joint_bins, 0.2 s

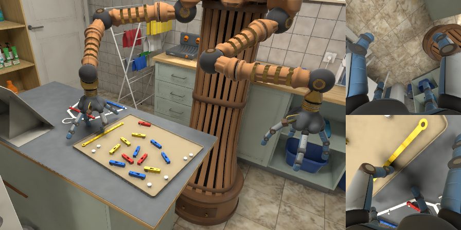R joints 74 84 -114 98 79 -67 134, 596 -521 23, 0 0 -100, -28 -96 0, 76, tips 0 -48 179, 146 0 158, 0 48 179, -146 0 158. L joints -41 71 92 116 -72 -97 16, 579 376 150, 0 0 -100, 0 -100 0, 195, tips 0 110 179, 110 0 179, 0 -110 179, -110 0 179. Torso joints 456. Base. Camera 1440 141 704, -83 -25 -50, -32 94 6

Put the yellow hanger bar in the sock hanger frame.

128 128 128 128 128 128 129 99 128 128 128 128 128 128 128 128 128 128 128 128 128 128 128 128 128 128 128 255 128 128 128 128 128 128 128 128 128 128 128 128 128 128 128 128
